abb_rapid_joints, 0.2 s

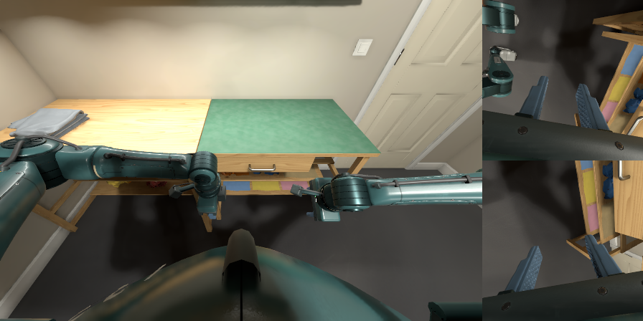R joints 90 59 -121 133 40 -65 -1, 389 -222 843, 43 0 -90, 90 0 43, 60. L joints 78 32 -100 114 70 -80 -5, 374 90 831, 5 2 -100, 100 -1 5, 40. Torso joints 386. Base. Head 0 45. Camera 111 0 1316, 71 0 -71, 0 -100 0
T_ROB_R: MoveAbsJ [90.3,59.3,-121.1,132.8,40.3,-64.9,-0.8], vmax, fine, tool0;
T_ROB_R: g_MoveTo 60.4;
T_ROB_L: MoveAbsJ [77.9,32.1,-100.2,114.3,70.4,-80.1,-5.2], vmax, fine, tool0;
T_ROB_L: g_MoveTo 39.8;
Set_torso [385.8];
Set_base [0.0,0.0,0.0];
Set_head [0.1,45.1];

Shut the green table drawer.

Stop;
